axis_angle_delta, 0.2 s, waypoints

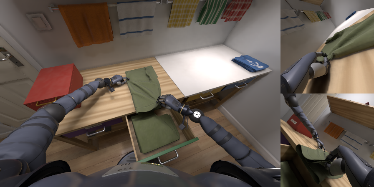R 458 -125 195, 43 53 -73, 46 57 68, 0, tips 14 45 121, 19 58 125, 4 57 124, -12 52 122, -28 55 109. L 698 148 130, 31 -30 -90, -65 62 -43, 0, tips 33 -78 95, 29 -110 121, 5 -40 64, -10 -37 59, -22 -37 55. Base. Head 0 52. Camera 125 0 728, 62 0 -79, 0 -100 0

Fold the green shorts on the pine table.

right position: -0.3 -0.3 -1.1; rotation: -0.30 0.31 0.90 1.7; thumb: 0.5 2.6 -1.4; index: 0.1 -1.9 -0.8; middle: 0.1 -0.8 -0.4; ring: 0.0 0.0 0.0; little: 0.0 0.0 0.0
left position: 0.0 0.1 -0.3; rotation: 0.78 0.61 -0.11 0.6; thumb: 0.0 -0.1 0.0; index: 0.0 0.5 0.1; middle: 0.0 0.0 0.0; ring: 0.0 0.0 0.1; little: 0.0 0.0 0.0
base: 0.0 0.0 0.0
